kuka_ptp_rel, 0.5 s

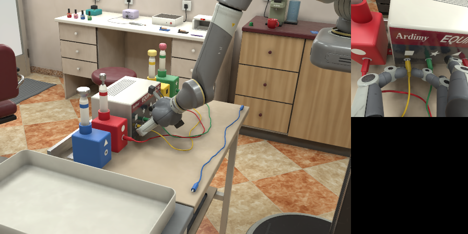R joints -44 70 -3 95 77 -43 74, 655 312 46, 73 -12 -67, -5 -99 13, 8, tips 0 -18 158, 30 95 176, 0 14 161, -30 95 176. Torso joints 914. Camera 76 1376 651, 36 -83 -42, -91 -42 5

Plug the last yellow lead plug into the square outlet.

PTP_REL {A1 -7.47, A2 10.27, A3 -4.51, A4 -1.78, A5 -0.15, A6 -22.51, A7 23.25}
GRIP(17.1)
SET_thumb({thumb_x 0.0, thumb_y -1.4, thumb_z 0.0})
SET_index({index_x 0.0, index_y 22.9, index_z -13.3})
SET_middle({middle_x 0.0, middle_y 3.8, middle_z -0.1})
SET_ring({ring_x 0.0, ring_y 23.3, ring_z -14.4})
